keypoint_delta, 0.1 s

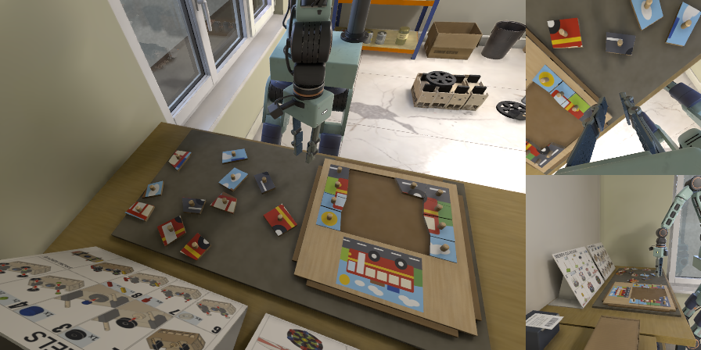R 76 486 457, 1 100 -2, -68 2 74, 31. Base. Camera 576, -6 78 62, 100 7 0

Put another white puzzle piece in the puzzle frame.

R453501515492500496504500505
